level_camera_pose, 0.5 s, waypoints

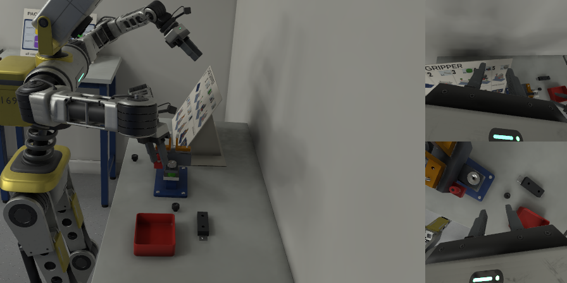R -106 667 1286, 29 96 2, 71 -20 -67, 41. L -20 436 1662, 75 64 -17, -22 0 -98, 45. Base. Camera 821, 4 42 91, 100 -8 0
R473667571529596502571480433041 L495609665575564483478500402045 B500500500

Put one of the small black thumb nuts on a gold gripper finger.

R487688563503600501597497475044 L495608667575564486481500402045
